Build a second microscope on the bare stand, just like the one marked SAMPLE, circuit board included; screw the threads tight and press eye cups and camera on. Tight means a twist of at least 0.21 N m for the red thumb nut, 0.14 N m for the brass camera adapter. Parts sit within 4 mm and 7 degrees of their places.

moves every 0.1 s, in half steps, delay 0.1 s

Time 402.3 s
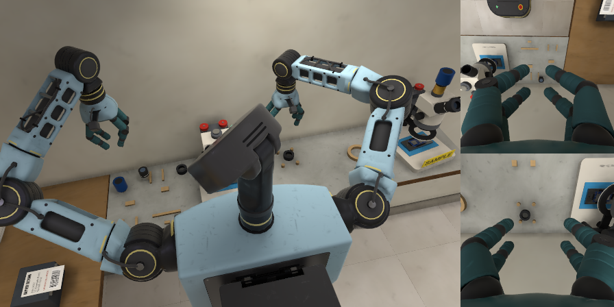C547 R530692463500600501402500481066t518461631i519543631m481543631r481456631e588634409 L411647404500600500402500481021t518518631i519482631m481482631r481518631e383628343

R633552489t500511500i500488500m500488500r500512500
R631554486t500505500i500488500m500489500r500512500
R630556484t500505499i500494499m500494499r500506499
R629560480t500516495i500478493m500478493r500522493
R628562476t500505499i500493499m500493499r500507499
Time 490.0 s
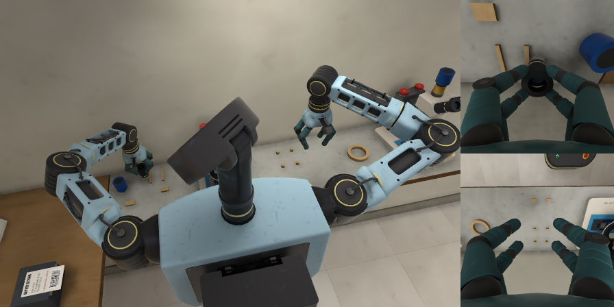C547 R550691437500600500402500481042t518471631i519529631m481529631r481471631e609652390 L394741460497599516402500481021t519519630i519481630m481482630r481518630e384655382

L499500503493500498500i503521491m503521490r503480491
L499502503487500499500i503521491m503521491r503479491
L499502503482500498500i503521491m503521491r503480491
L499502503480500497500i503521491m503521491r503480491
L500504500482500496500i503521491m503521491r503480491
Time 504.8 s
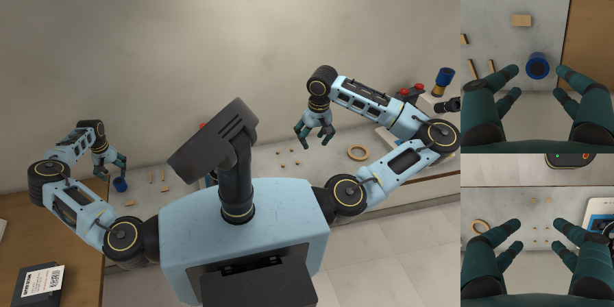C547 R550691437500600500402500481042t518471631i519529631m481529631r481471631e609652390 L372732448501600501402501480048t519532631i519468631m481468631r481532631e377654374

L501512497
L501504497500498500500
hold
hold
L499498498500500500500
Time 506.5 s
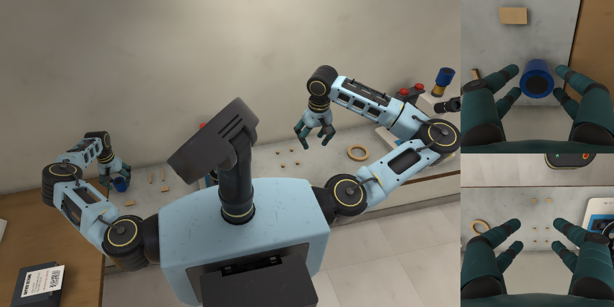C547 R550691437500600500402500481042t518471631i519529631m481529631r481471631e609652390 L372746448500600499402500481048t519532631i519468631m481468631r481532631e380661378

hold
Lt500495500i500505500m500505500r500495500
hold
Lt500495500i500505500m500505500r500495500
Lt500495500i500506500m500506500r500495500
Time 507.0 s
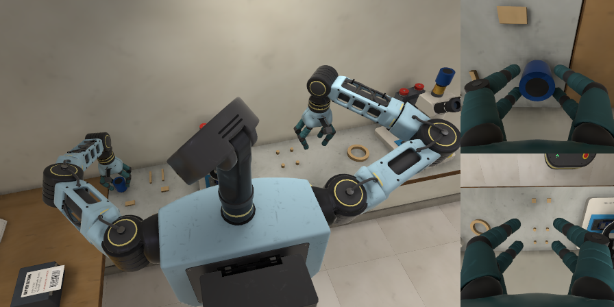C547 R550691437500600500402500481042t518471631i519529631m481529631r481471631e609652390 L372747448500600500402500481042t519529631i519471631m481471631r481529631e380661378

Lt500495500i500506500m500506500r500495500
Lt500495500i500506500m500506500r500495500
Lt500495500i500501500m500506500r500495500
Lt500500499m500501499r500495500
Lt500493497i500512496m500511496r500491497
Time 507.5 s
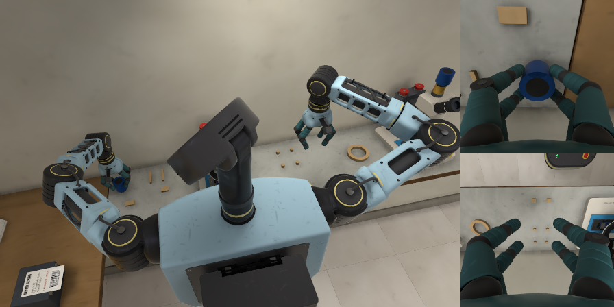C547 R550691437500600500402500481042t518471631i519529631m481529631r481471631e609652390 L372747448500600500402500481031t519523632i519476632m481478632r481523631e380661378

Lt500480492i500532486m500530486r500473488
Lt500475489i500539480m500537480r500466482
Lm500534482
Li500535481
hold
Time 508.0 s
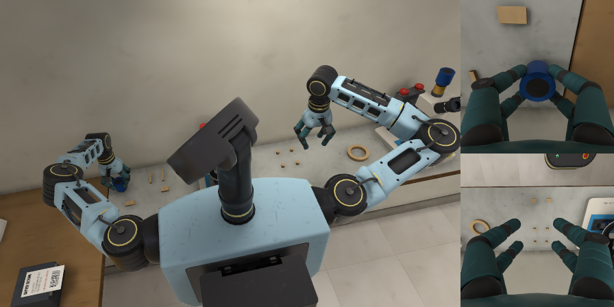C547 R550691437500600500402500481042t518471631i519529631m481529631r481471631e609652390 L372747448500600500402500481026t520521630i519479631m481482630r481520630e380661378

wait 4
L504496499
hold
hold
L501498497
hold
hold
L501490497
L501478497
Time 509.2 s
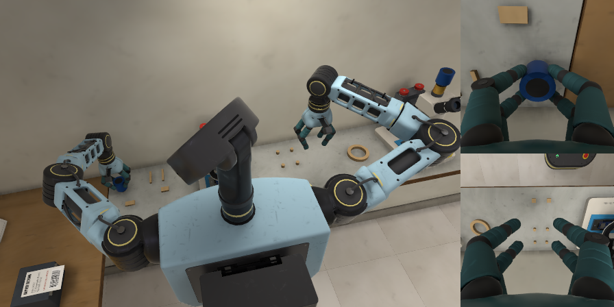C547 R550691437500600500402500481042t518471631i519529631m481529631r481471631e609652390 L372747448500600500402500481026t520521630i519479631m481482630r481519630e380661378

L501464497
L503452497
L508432497t498476490i501538479m501535481r501465481e494464489
L516416498t498473487i501541474m501538476r501462476e494458489
L533398498t498470485i501545470m501542472r501458472e495448487
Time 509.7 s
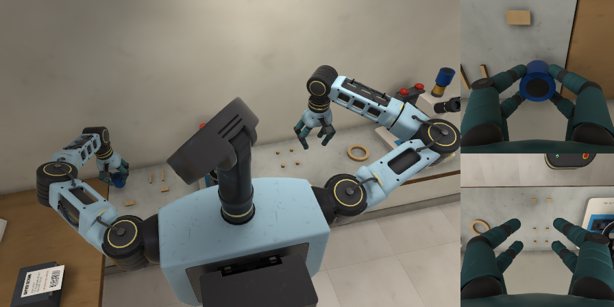C547 R550691437500600500402500481042t518471631i519529631m481529631r481471631e609652390 L373739449500600500402500481026t520520630i519479631m481482630r481519630e379658377

L552388498t499469484i501546468m501543469r501457470e497448486
L571384497i501546468m501543469r501457470e501444487
L585386499i501546468m501543469r501457470
L594392499
L603398500
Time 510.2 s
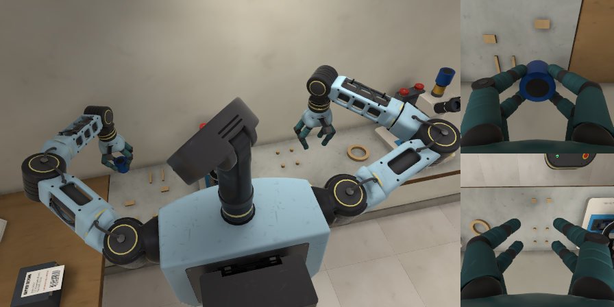C547 R550691437500600500402500481042t518471631i519529631m481529631r481471631e609652390 L385717449500600500402500481025t520520630i519479631m481482630r481519630e378647373

L606404499
L611410500e530456519
L614414498e537456525
L617416499e542456527
L619418499e547458529
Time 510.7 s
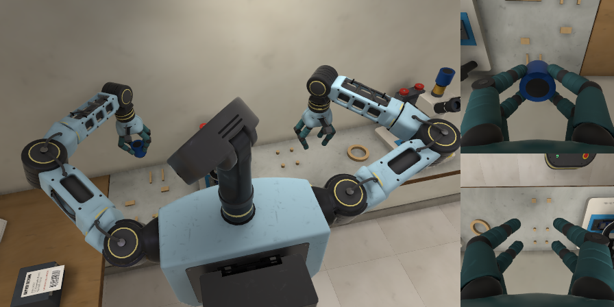C547 R550691437500600500402500481042t518471631i519529631m481529631r481471631e609652390 L406698449500600500402500481024t520520630i519480631m481482630r481519630e382638375

L619422499e552460532
L621424500e559462534
L621426500i501545468m501543470r501457470e564464536
L623430499i501545468m501543470r501457470e569468536
L623432499t498470485i501545468m501543470r501457470e575468534
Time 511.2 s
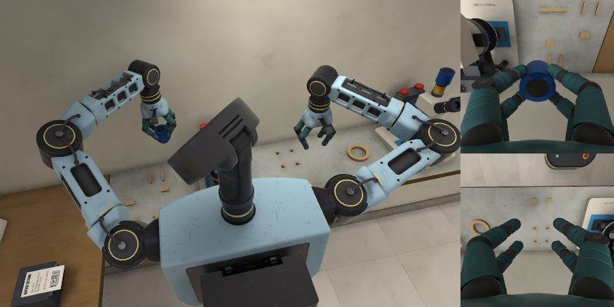C547 R550691437500600500402500481042t518471631i519529631m481529631r481471631e609652390 L431683450500600500402500481024t520520630i519480631m481482630r481519630e393629381

L625436498i501545468m501543470r501457470e581470534
L625438498i501545468m501543470r501457470e589474533
L625442498i501545468m501543470r501457470e593478532
L623448499i501545468m502543470r501457470e596484529
L613462499i502545468m502543470r502457470e590490524
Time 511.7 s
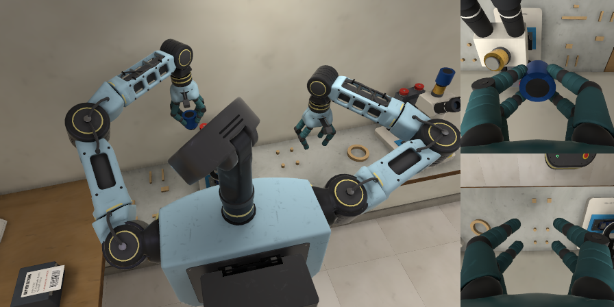C547 R550691437500600500402500481042t518471631i519529631m481529631r481471631e609652390 L456670450500600499402500481024t520520630i519480631m481482630r481519630e409623388

L597478498502502499500i502545468m502543470r502457470
L567494497i502545468m502543470r502457470
L542506497i502545468m502543470r502457470
Li502545468m502543469r502457469
L505506496i502545468m502543469r502457469
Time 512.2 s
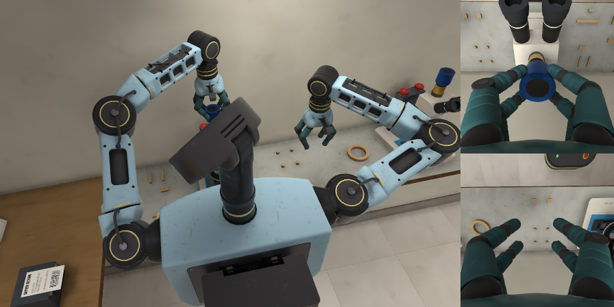C547 R551691437499600500402500481042t518471631i519529631m481529631r481471631e609652391 L473667450499600500402499482024t520519630i519480631m481482630r481519630e423622392

Li502545468m502543469r502457469
Li502545468m502543469r502457469
Li502545468m502543469r502457469
Li502545468m502543470r502457469
Li502545468m502543470r502457469
Li502545468m502543470r502457469
L495498498t497471485i502545468m502543469r502457469
Li502545468m502543470r502457469
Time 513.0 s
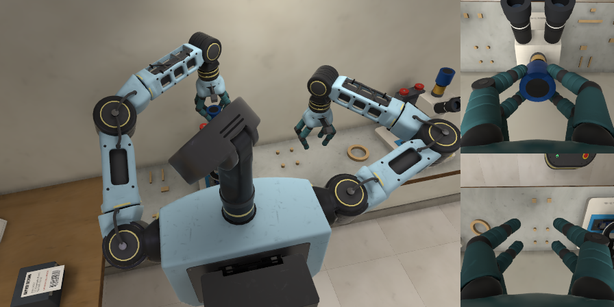C547 R550691437499600500402500481042t518471631i519529631m481529631r481471631e609652390 L473668450500600500402500482024t520519630i519480631m481482630r481519630e424622392

Li502545467m502543469r502457469
L497500497i502545467m502543469r502457469
Li502545468m502543469r502457469
Li502545468m502543469r502457469
Li502545468m502543469r502457469
Li502545468m502543469r502457469
L497502497i502545468m502543469r502457469
L497506497501498497500i502545468m503543469r502457469
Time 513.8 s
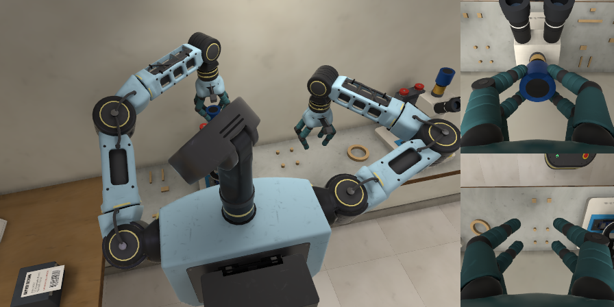C547 R550691437499600500402500481042t518471631i519529631m481529631r481471631e609652390 L473668451500600500402500482024t520520630i519480631m481482630r481519630e423622392

L497510497i503545468m503543469r503457469
L497512497i503545468m503543469r503457469
L498510494i503545468m503543470r503457469
L499510496i503545468m503543470r503457469
L499508496i503545468m503543470r503457469
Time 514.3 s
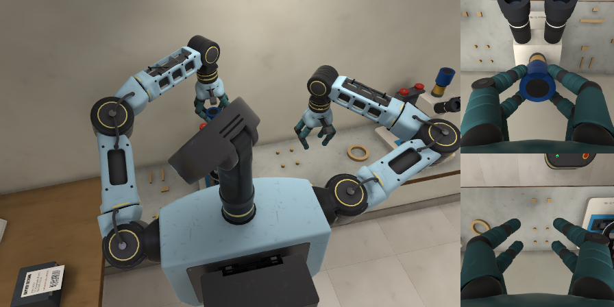C547 R550691437499600500402500481042t518471631i519529631m481529631r481471631e609652390 L473670451501600501402501481024t520520630i519480631m481482630r481519630e422623392

L499510496i503545468m503543470r503457469
L499508496i503545468m503543470r503457469
L497508497i503545468m503543470r503457469
L497506497i503545468m503543470r503457469
Li503545468m503543470r503457469
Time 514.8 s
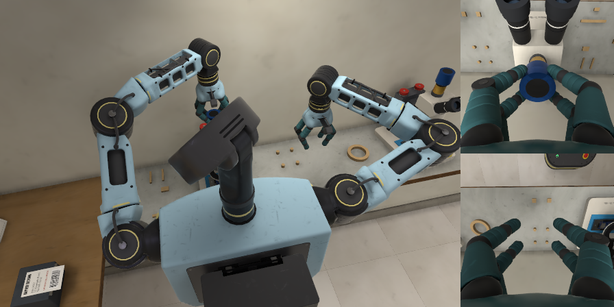C547 R550691437499600500402500481042t518471631i519529631m481529631r481471631e609652390 L473672451501600501402501481024t520520630i519480631m481482630r481519630e422624393

Li503545468m503543470r503457469
L497504497i503545468m503543470r503457469
Li503545468m503543470r503457469
Lt498471486i503545468m503543470r503457469
Li503545468m503543470r503457469
Li503545468m503543470r503457469
L497500497i503545468m503543470r503457469
L497496497i503545468m503543470r503457469
Li503545468m503543470r503457469
Li503545467m503543469r503457468
L499496496502500499500i503545467m503543469r503457468
Li503545467m503543469r503457468
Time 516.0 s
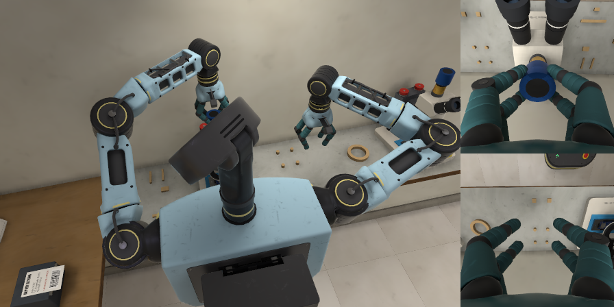C547 R550691437499600500402499481042t518471631i519529631m481529631r481471631e609652391 L473672451501600500402501481024t520520630i519480631m481482630r481519630e421624393

Lt497471486i503545468m503543470r503457469
Li503545467m503543469r503457468
Li503545467m503543469r503457468
Li503545467m503543469r503457468
Li503545467m503543469r503457468
Li503545467m503543469r503457468
Lt499484494i502527488m502525488r502475488
Lt500499500i500499500m500499500r500499500
Lt500502500i500498500m500498500r500502500
Lt499504500i500496500m500496500r500504500
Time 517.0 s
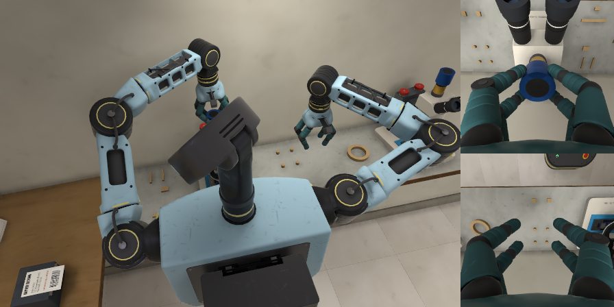C547 R550691437499600500402500481042t518471631i519529631m481529631r481471631e609652390 L473672451501600501402501481027t520521630i519478631m481480631r481520630e421624393

Lt499508500i500493500m500491500r500508500
Lt499509501i500493500m500490500r500509500
L497500497i500495500m500493500
Lt499502500i500498500m500497500r500503500
Lt500499500
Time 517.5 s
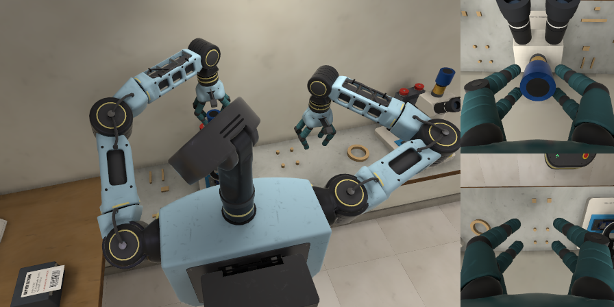C547 R550691437499600500402500481042t518471631i519529631m481529631r481471631e609652390 L473672450501600501402501481045t519531631i519470631m481470631r481530630e421624393

Lt500499500
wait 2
L499490496
L499480496
L499464496
L497450497e519484493
L493434494e519478489
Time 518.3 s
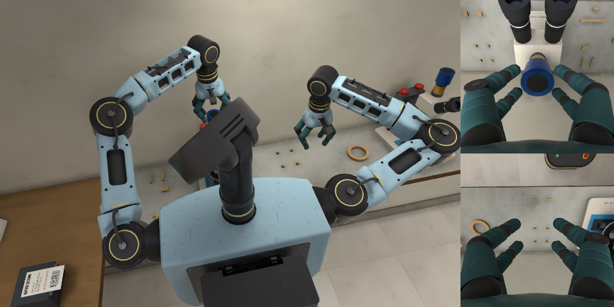C547 R550691437499600500402500481042t518471631i519529631m481529631r481471631e609652390 L473669451501600501402501481044t519530631i519470631m481470631r481530630e422623392

L485422488
L466422476
L444428463
L418446451
L405462444e415480455
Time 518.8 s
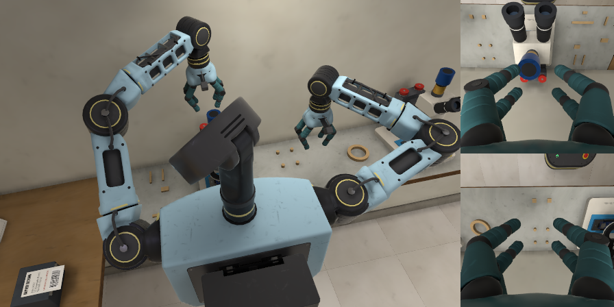C547 R551691437499600500402499481042t518471631i519529631m481529631r481471631e609652390 L468654447501600502402502481044t519530631i519470631m481470631r481530630e421618389

L405480444e414488453
L417492448e426494457
L439498461e446500469
L460500472
L477500483
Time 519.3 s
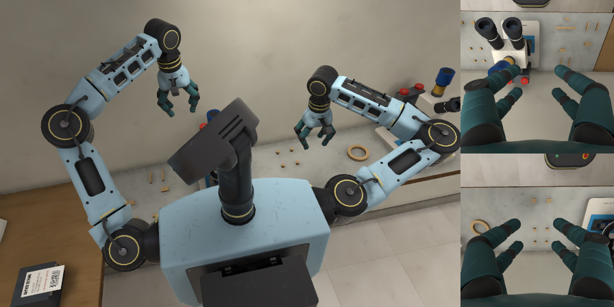C547 R550691437499600500402499481042t518471631i519529631m481529631r481471631e609652390 L451651438502600502402502481044t519530631i519470631m481470631r481530630e404615379

hold
hold
hold
hold
hold
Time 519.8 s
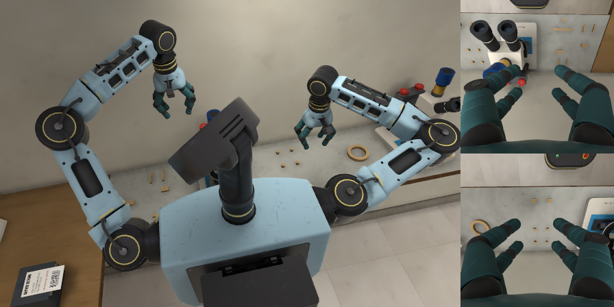C547 R550691437499600500402500481042t518471631i519529631m481529631r481471631e609652390 L449651436501600501402501481044t519530631i519470631m481470631r481530630e402616378

hold
hold
hold
hold
hold
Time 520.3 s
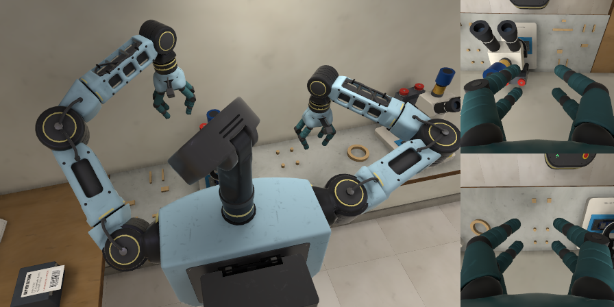C547 R550691437499600500402500481042t518471631i519529631m481529631r481471631e609652390 L449651436501600501402501481044t519530631i519470631m481470631r481530630e402616378

done
